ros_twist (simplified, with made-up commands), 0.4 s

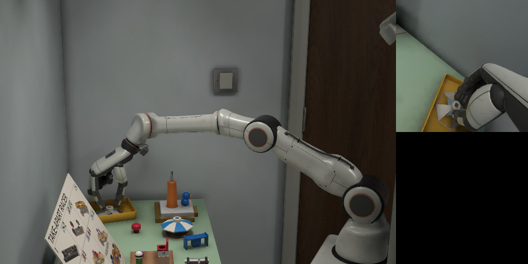R 888 104 806, -1 1 -100, 82 57 0, 23, tips 21 38 177, 34 83 179, 9 81 178, -14 61 79, -31 59 72. Camera -198 1708 1581, 41 -87 -26, -90 -43 1

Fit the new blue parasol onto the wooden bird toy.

twist: {linear: {x: -0.044, y: 0.004, z: 0.123}, angular: {x: 0.02, y: -0.17, z: 0.00}}
gripper: {position: 0.045}
thumb: {thumb_x: 0.001, thumb_y: -0.005, thumb_z: 0.000}
index: {index_x: -0.001, index_y: 0.024, index_z: 0.000}
middle: {middle_x: 0.000, middle_y: 0.028, middle_z: 0.000}
ring: {ring_x: 0.001, ring_y: -0.006, ring_z: 0.022}
little: {little_x: 0.000, little_y: -0.005, little_z: 0.016}
